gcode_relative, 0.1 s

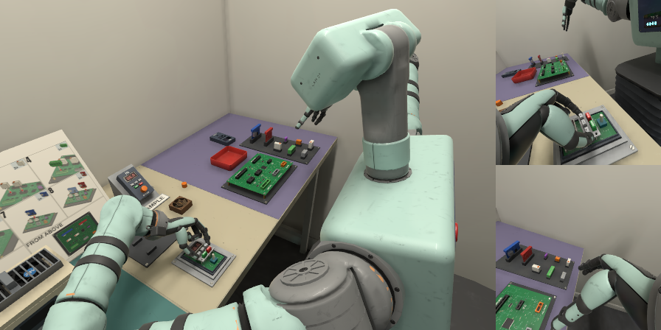R 363 -354 205, 46 3 -89, -20 -97 -13, 81, tips 13 -10 103, 18 89 104, 3 90 105. L 431 109 41, -55 -4 -83, -10 99 2, 21, tips 12 -16 104, 14 -61 105, 5 -38 52. Base. Camera 94 417 564, 46 -71 -54, -85 -53 -2

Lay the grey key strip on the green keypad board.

T2 G91 G1 X-0.2 Y-0.1 Z-1.7 A0.0 B0.0 C0.0 S5.2
